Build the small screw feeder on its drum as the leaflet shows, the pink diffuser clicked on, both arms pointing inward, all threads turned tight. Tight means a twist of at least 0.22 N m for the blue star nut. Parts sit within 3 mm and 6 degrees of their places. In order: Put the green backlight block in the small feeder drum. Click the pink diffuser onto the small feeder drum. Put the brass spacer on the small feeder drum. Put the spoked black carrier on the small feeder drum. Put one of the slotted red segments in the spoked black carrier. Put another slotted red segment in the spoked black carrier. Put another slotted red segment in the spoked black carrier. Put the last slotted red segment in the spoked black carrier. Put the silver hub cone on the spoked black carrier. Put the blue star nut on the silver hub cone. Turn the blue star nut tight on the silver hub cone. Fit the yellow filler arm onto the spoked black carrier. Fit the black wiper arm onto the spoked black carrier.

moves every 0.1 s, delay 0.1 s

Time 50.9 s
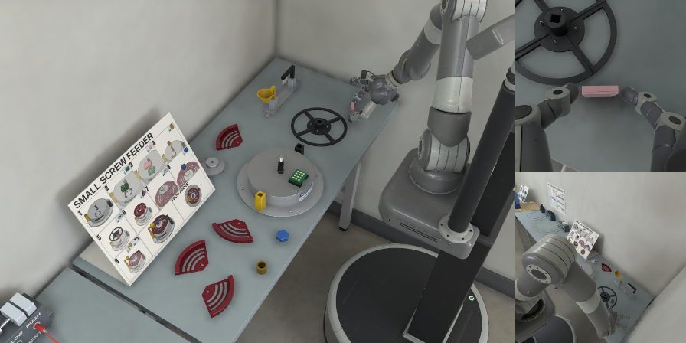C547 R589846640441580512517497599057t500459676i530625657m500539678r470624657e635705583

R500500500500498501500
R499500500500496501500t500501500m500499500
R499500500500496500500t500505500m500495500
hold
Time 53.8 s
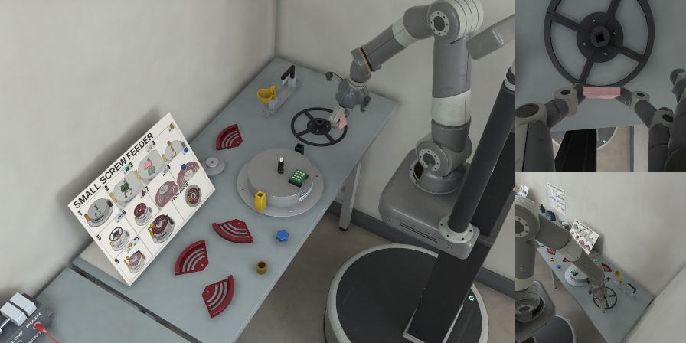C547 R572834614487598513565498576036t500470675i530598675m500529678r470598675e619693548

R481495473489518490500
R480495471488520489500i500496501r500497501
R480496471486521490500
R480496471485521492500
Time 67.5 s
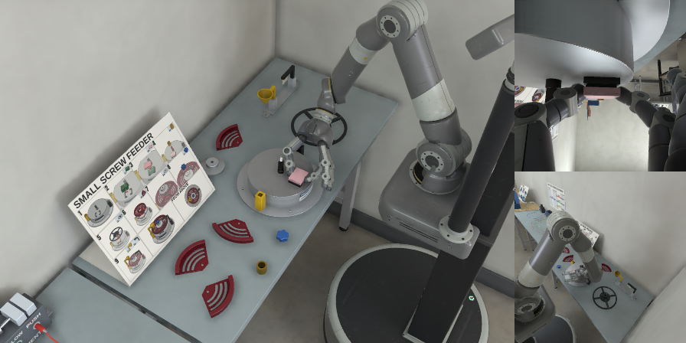C547 R535835553461561430587498450036t500470675i530594676m500529677r470595676e593706567

R500502500
R500503500
hold
R498501500
R499501500
hold
R500502500
hold
R500503500
R499502501
R498501501
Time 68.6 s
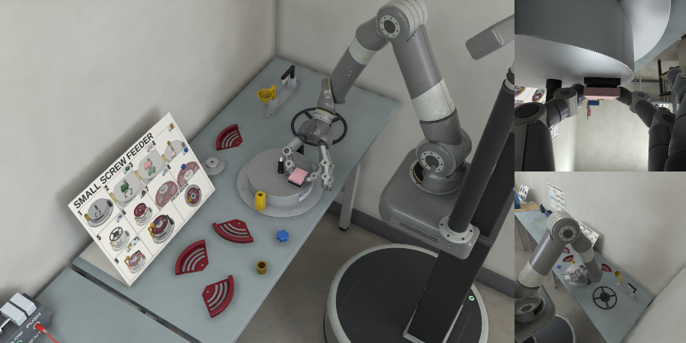C547 R535835553461561430587498450036t500470675i530594676m500529677r470595676e593706567

hold
R500501500
R500502500
hold
R500503500
R499502501
R498501502
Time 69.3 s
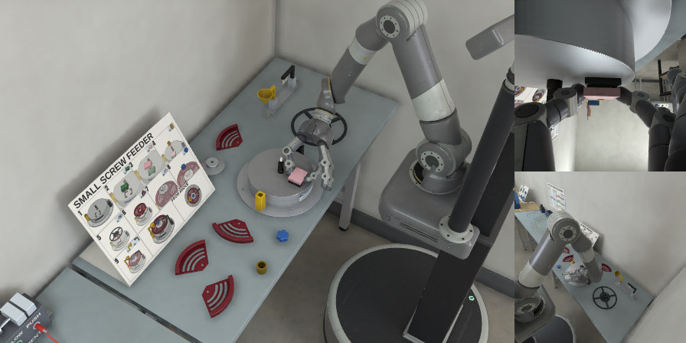C547 R535835553461561430587498450036t500470675i530594676m500529677r470595676e592706567

R499501501
hold
R500502500
R500503500
hold
R499502502
R499501503
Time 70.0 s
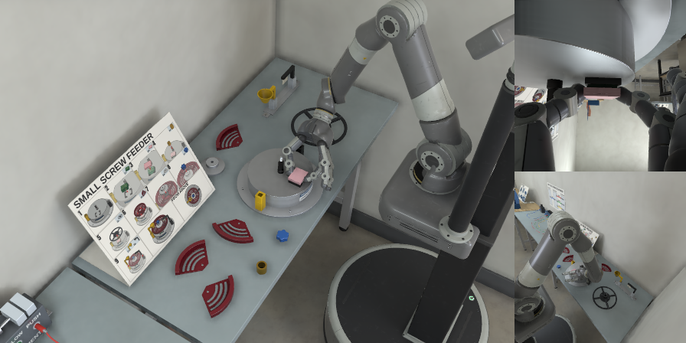C547 R535835553461561430587498450036t500470675i530594676m500529677r470595676e592706567

R499501504
R499500505
R499499503
R500500501
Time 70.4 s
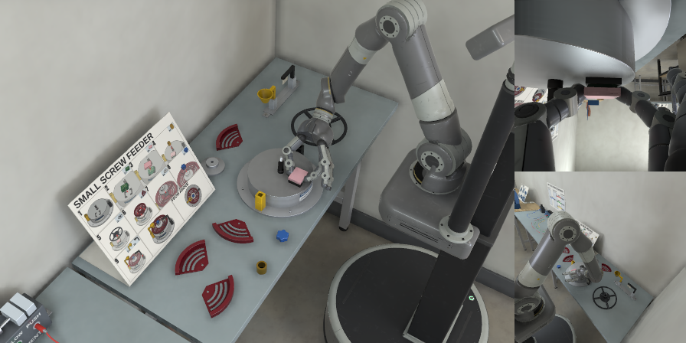C547 R535835553462560430587497450036t500470675i530594676m500530677r470595676e592706567

R500501501
R499502501
hold
R500502501
R499502502
R500501503
R500500504
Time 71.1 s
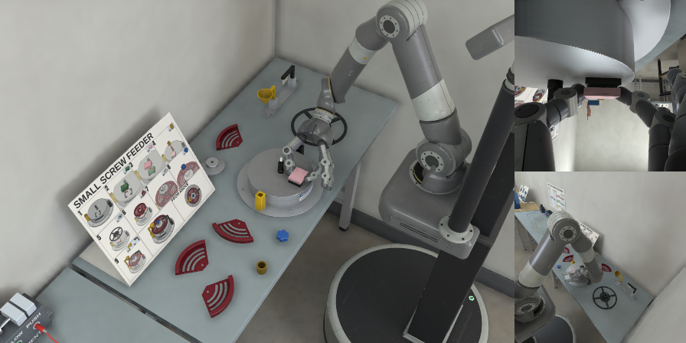C547 R535835554462560430587498450036t500470675i530594676m500530677r470595676e592706567

R500501502
R500502501
R500502501
R500503500
hold
R501502501
R502501502
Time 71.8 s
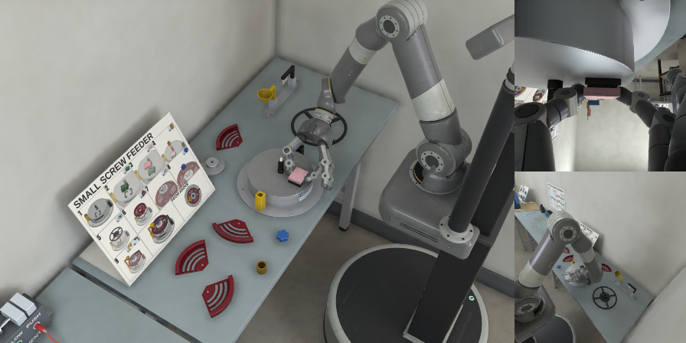C547 R535835554461560430587498450036t500470675i530594676m500529677r470595676e592706567

R502501503
R502500503
R502500501
hold
R501501500
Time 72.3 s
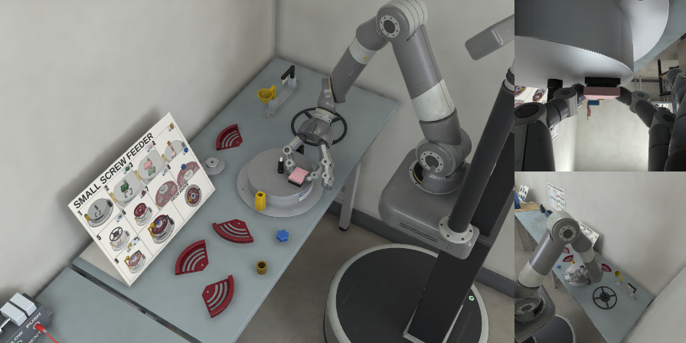C547 R535835554461561430587498450036t500470675i530594676m500529677r470595676e593706567

R501502500
hold
R501502501
R502502501
R503501501
hold
R501501500
R500502500
hold
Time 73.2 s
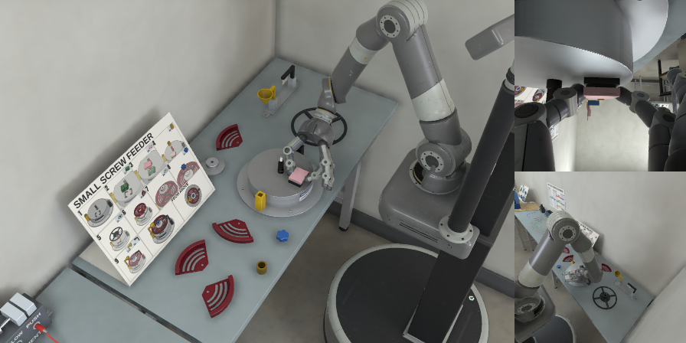C547 R535835553461561430587498450036t500470675i530594676m500529677r470595676e593706567

R501503500
hold
R502502500
R501501500
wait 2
R500502499
R500503499
R501503500
R501501499
R501501497
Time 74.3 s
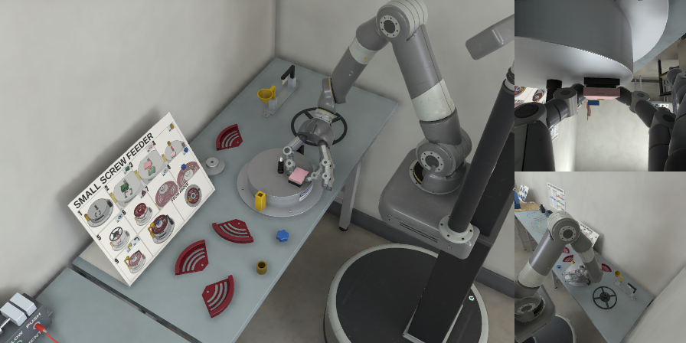C547 R535835553461561430587498450036t500470675i530594676m500529677r470595676e593706567

R502501498
R500500499
R499500498
R500500498
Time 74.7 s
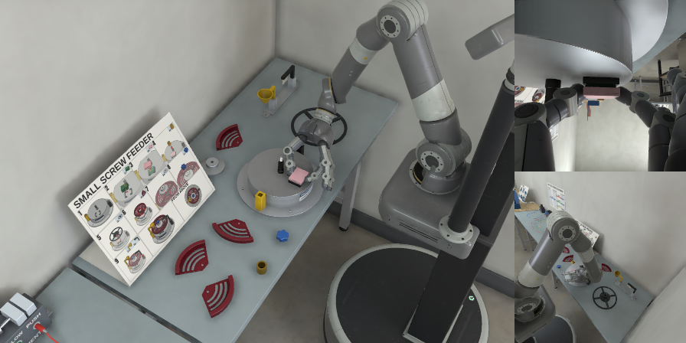C547 R535835553461561431587498450036t500470675i530594676m500529677r470595676e593706566

R499499499
hold
R499501499
R500502499
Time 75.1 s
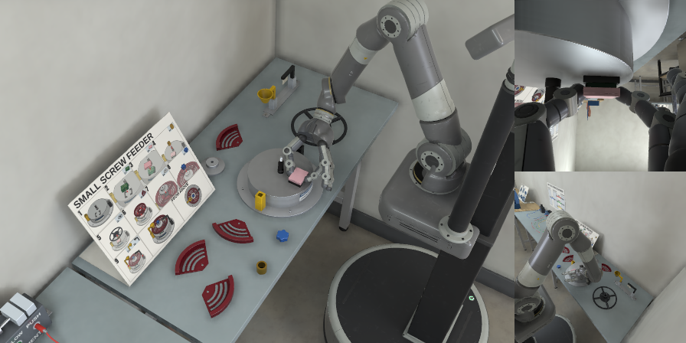C547 R535835553461561431587498450036t500470675i530594676m500529677r470595676e593705566

R500503499
hold
R499502499
hold
R498501500
R497501500
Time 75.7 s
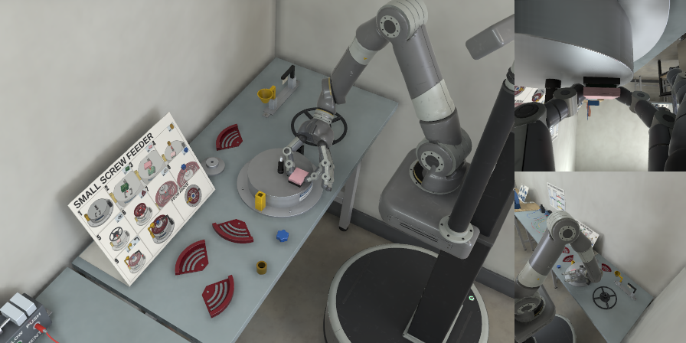C547 R535835553461561431587498450036t500470675i530594676m500529677r470595676e593706567

R497500499
R497499500
R499500501
R500501501
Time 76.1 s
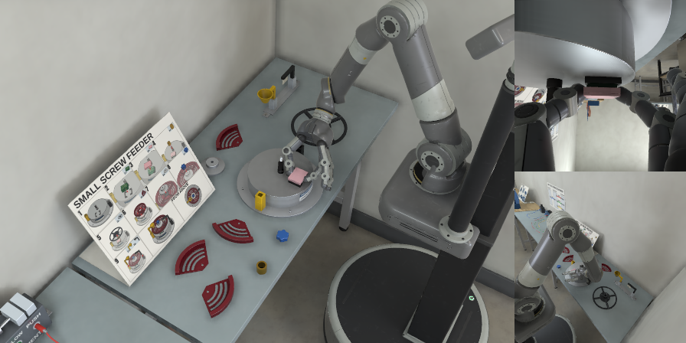C547 R535835553462561431587498450036t500470675i530594676m500529677r470595676e593706566

R499502500
R499502500
hold
hold
R500504500
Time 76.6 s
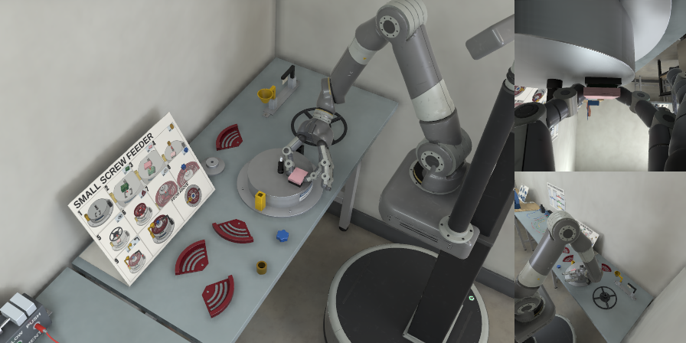C547 R535835553462561430587498450036t500470675i530594676m500529677r470595676e592706567

R500505500
R500507500
R500508500
Rt500523492m500464486
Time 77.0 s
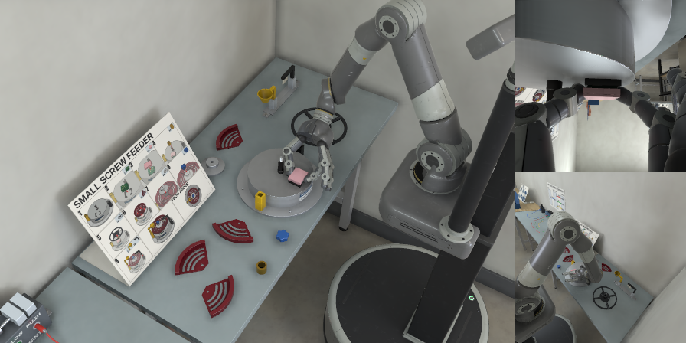C547 R535835553461560430587498450036t500470675i530594676m500529677r470595676e592706567

R499507500501500499500
hold
hold
R500504501
R501501501501499499500
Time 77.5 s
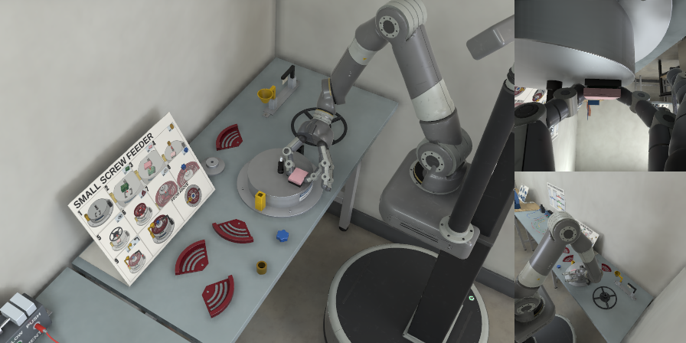C547 R535836553461560430587498450036t500470675i530594676m500530677r470595676e592706567

R501501501
R501501501
hold
hold
R500500500
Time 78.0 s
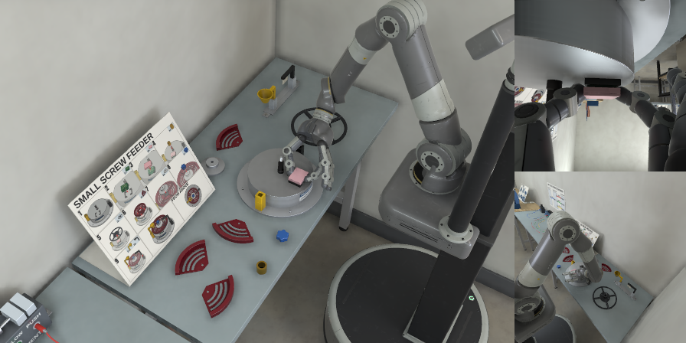C547 R535835553462561430587498451036t500470675i530594676m500529677r470595676e592706567

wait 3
Rt500520493m500469488
Rt500508498m500486497
R500501501t500499500m500500501
Rt500498500m500502500
Rt500497500m500503500
R500501500t500496500m500503499
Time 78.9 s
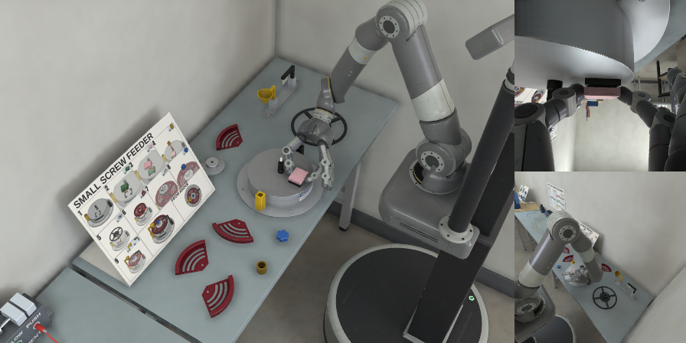C547 R535835553462561431587498451041t500468675i530594676m500532678r470595676e592706567

Rt500495500i500512494m500504500r500512494
Rt500494500i500517491m500503500r500520489
Rt500494500i500521488r500520488
Rt500495501i500515490r500516489
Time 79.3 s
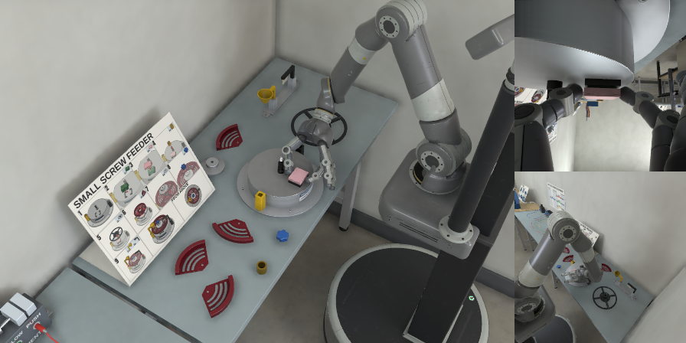C547 R535835553462561431587498451048t500464675i530603672m500535678r470605671e592706567

Rt500496501i500512491r500511491
Ri500509493r500508494
hold
Ri500504497
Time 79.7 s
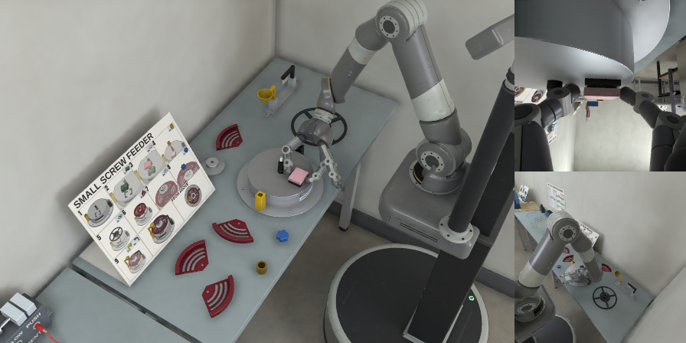C547 R535835553462561431587498451052t500460676i530622659m500536678r470623658e592706567

R500500500r500501499
R500490500500499500500
R500477498500498499500t500501500m500498500
R498469491502489499500t500505500m500496500
R495468481505477498500
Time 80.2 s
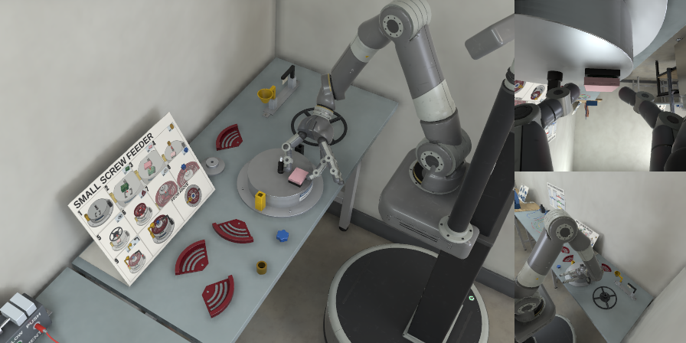C547 R535830553463562430588498452052t500460676i530625657m500536678r470624657e595703564

R492477476507469497500t500501500m500499500
R492487474508465498500t500506499i500498502m500490498r500497503
R491494474509464499500t500502500i500499500m500498500r500500501
R490498474509464501500t500507498i500498502m500492498r500497503
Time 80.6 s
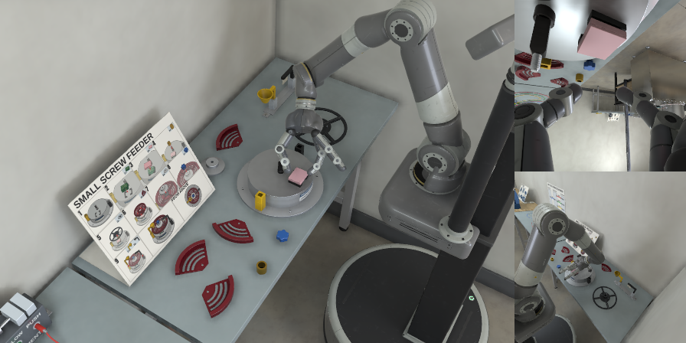C547 R533820544496570428600498493044t500464676i530625657m500531678r470624657e594701556

R489500475509464502500t500500501i500502498m500504501r500501499
R489501476509464503500t500499500
R488501475508464505500i500503497
R489502475508464506500t500499500i500503497r500502498
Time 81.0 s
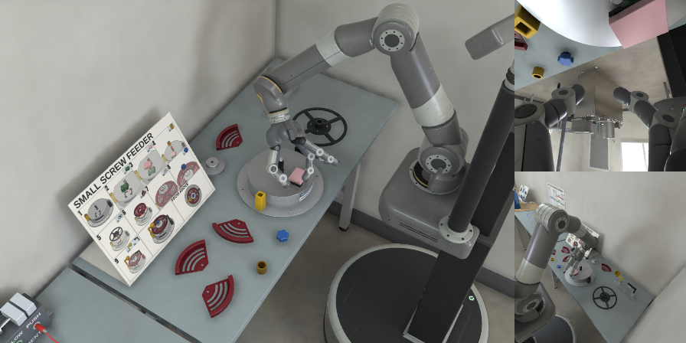C547 R530820534526578444592498540038t500467676i530622659m500528677r470623659e585705550

R489502476507465507500
R488502475506465508500m500501500
R488503475505464509500r500503497
R489504475504464509500
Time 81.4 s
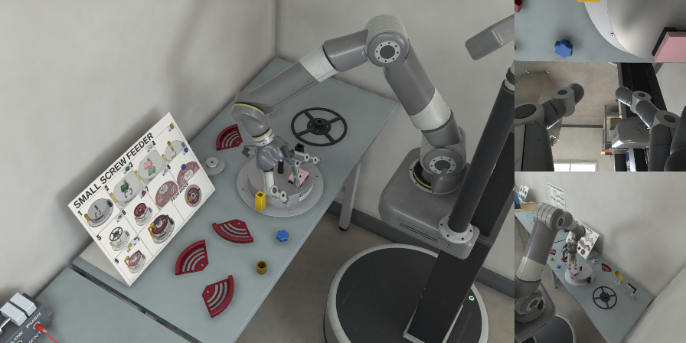C547 R525821524542587473556499583042t500466676i530622659m500531678r470622659e578707542

R489504474502465510500
R488504474500465510500
R488505474499465510500
R488506473498465510500
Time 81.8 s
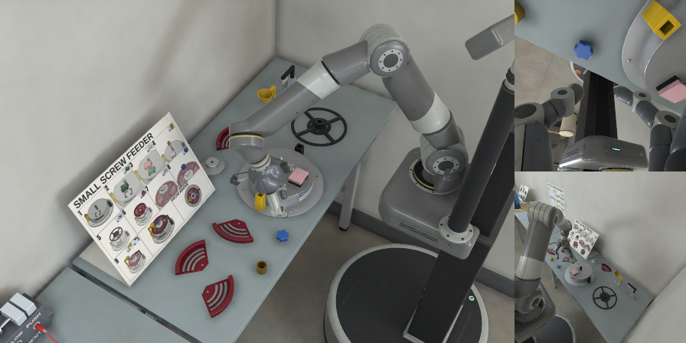C547 R519823512535594502496499600043t500466676i530622659m500532678r470622659e577707534

R488506472497465510500e502499494
R488506471495465509500
R487508471494465508500
R487509469493466507500
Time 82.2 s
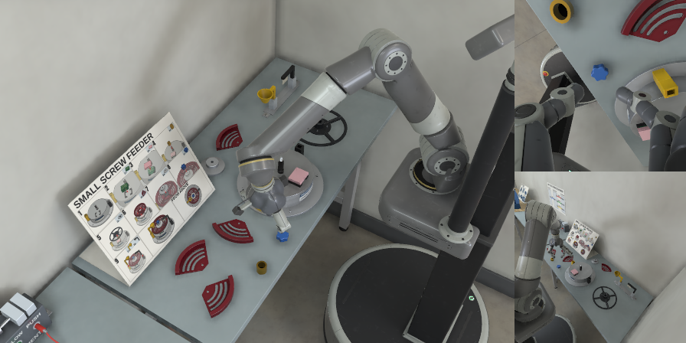C547 R513826500517598512444500583043t500466676i530622659m500532678r470622659e577708530

R487511467492465506500
R487513466491466505500
R489515470492472504500
R492516477494480502500
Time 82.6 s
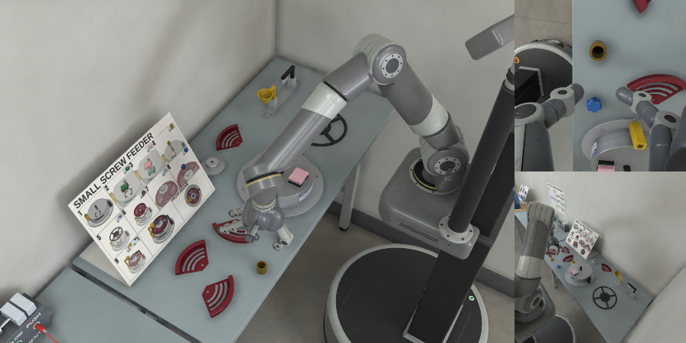C547 R508830486504600507412500547043t500466676i530622659m500532678r470622659e573710529

R496511487496489501500
hold
hold
hold
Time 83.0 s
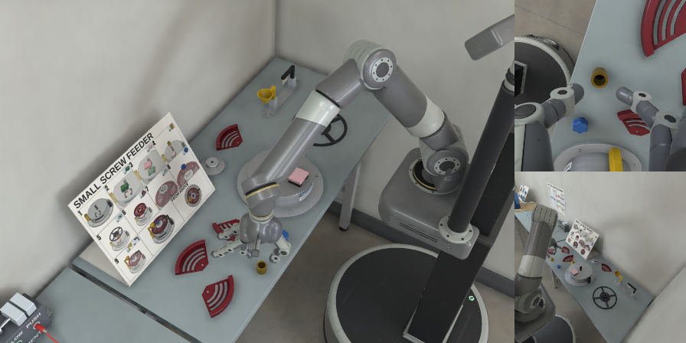C547 R505836478501600500402501522043t500466676i530622659m500532678r470622659e569713530

R500510500
R500519500
R500524500500501501500
R500523501
